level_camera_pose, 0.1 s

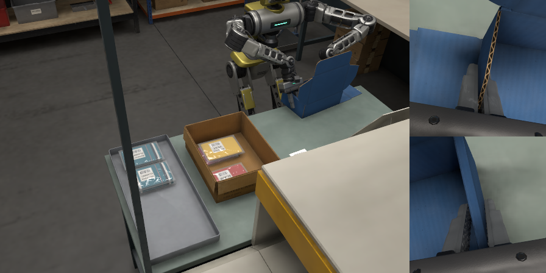R 433 1164 1553, 24 87 -43, -88 1 -47, 18. L 645 1178 1653, 23 86 -45, -90 0 -45, 3. Base. Camera 1200, 0 66 75, 100 0 0
R608791638524587457412501453018 L661795663523586455410500455003 B500500500

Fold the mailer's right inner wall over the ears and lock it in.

R608792638524586456412500453014 L661795663522586455410500456004
